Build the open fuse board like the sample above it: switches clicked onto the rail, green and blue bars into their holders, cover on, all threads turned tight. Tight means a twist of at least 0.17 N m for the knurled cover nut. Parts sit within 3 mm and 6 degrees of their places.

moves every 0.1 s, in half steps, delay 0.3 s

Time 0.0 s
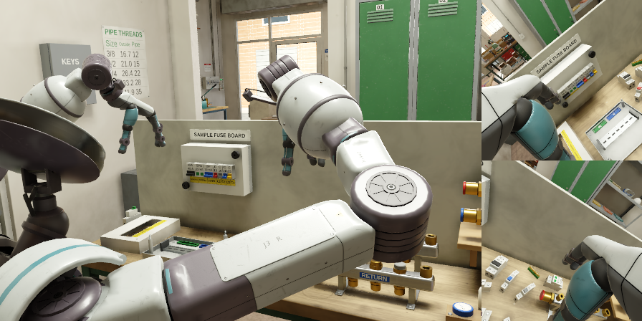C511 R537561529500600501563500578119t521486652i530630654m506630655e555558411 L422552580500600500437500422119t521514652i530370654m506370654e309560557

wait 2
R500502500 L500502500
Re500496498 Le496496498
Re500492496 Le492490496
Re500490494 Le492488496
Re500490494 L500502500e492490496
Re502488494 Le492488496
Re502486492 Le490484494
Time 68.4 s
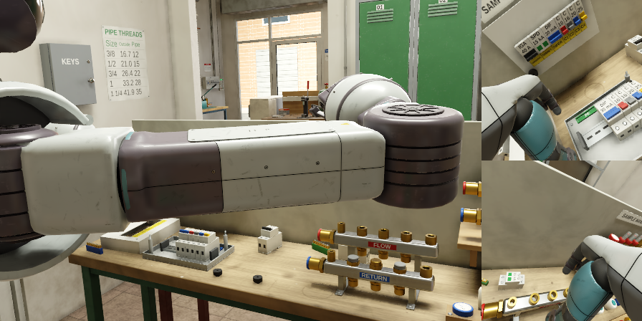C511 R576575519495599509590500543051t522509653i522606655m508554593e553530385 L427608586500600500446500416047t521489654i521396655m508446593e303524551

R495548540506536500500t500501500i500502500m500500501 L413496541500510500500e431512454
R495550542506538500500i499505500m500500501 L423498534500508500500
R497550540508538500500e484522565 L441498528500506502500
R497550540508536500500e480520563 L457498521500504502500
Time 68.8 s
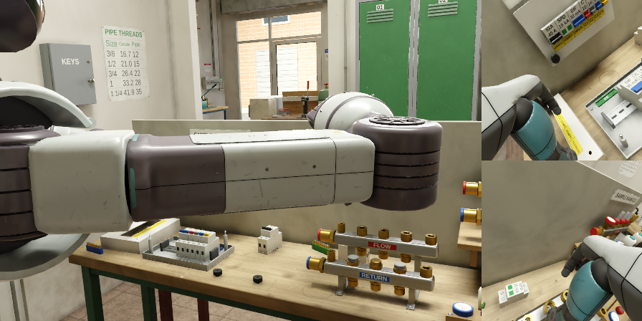C511 R576585527497599516599500517043t522514654i522600655m508555592e552535397 L408606595500600500441500419047t521489654i521396655m508446593e285526542

R497550540508536498500 L476500511
R495550540508538498500
R495554540508538498500
R495550540508536496500 L500500500
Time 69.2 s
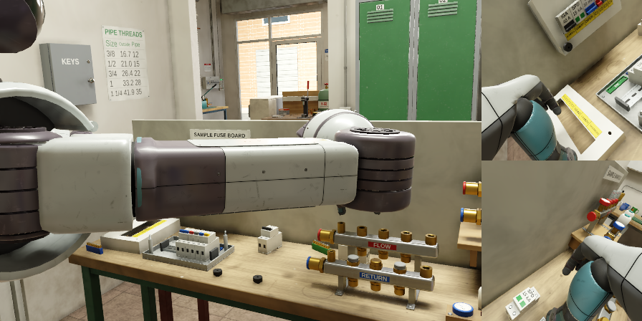C511 R576595536501598522599501490047t522512654i521604655m508555593e549540410 L396606600500600500437500422047t521489654i521396655m508446593e276529535

R493548538506534496500
R495544534506532496500e464522567
R495536528504526496500
R497524520504518496500
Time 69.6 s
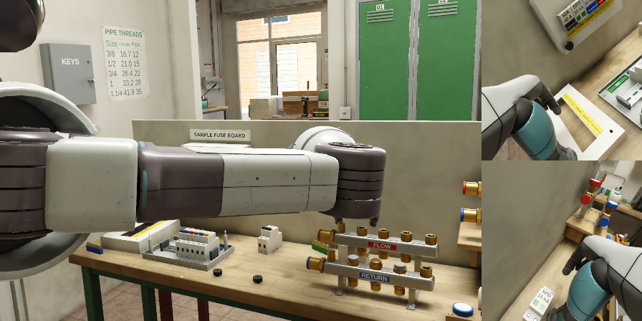C511 R576606545509596526593501463047t522512654i521604655m508555593e542547424 L396606600500600500438500422047t521489654i521396655m508446593e275529534

R498512512502510498500
hold
hold
R500500500500500500500
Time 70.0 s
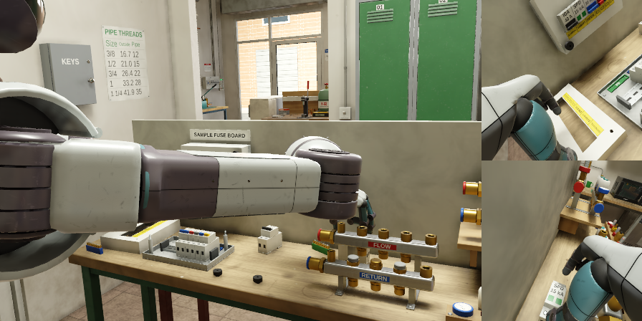C511 R575612551516595527586500448047t522511654i521604655m508555593e536551436 L396606600500600500438500422047t521489654i521396655m508446593e275529534

hold
R498502500t500501500
R500510500t500504500i500496500
R502520500t500505500i500495500
R504526502i500495500
